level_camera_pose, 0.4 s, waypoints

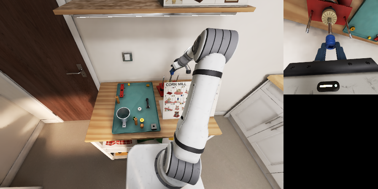R 257 541 716, -23 89 40, -87 0 -50, 25. Base. Head -2 50. Camera 1638, 0 76 65, 100 0 0
R564635429477589540413500450025 B500500500 E500500

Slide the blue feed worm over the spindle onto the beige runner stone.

R564643429477588540413500450000
